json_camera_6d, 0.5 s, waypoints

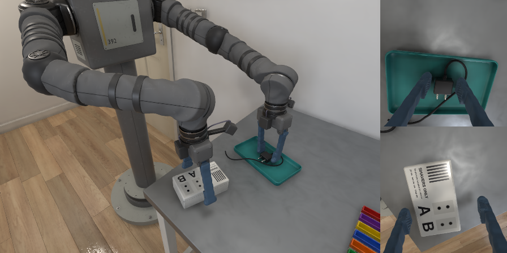R 21 149 550, 8 80 59, 43 51 -75, 123. L 271 91 687, 8 86 50, 48 41 -77, 46. Camera 511, -2 -81 -59
{"right": {"position": [0.021, 0.149, 0.550], "rotation": [0.900, -0.312, 0.305, 0.429, 0.506, -0.749], "gripper": 0.123}, "left": {"position": [0.271, 0.091, 0.687], "rotation": [0.872, -0.305, 0.383, 0.483, 0.408, -0.775], "gripper": 0.046}}

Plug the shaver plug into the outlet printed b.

{"right": {"position": [0.018, 0.185, 0.585], "rotation": [0.901, -0.309, 0.306, 0.428, 0.504, -0.750], "gripper": 0.106}, "left": {"position": [0.272, 0.095, 0.689], "rotation": [0.872, -0.298, 0.388, 0.484, 0.409, -0.773], "gripper": 0.046}}
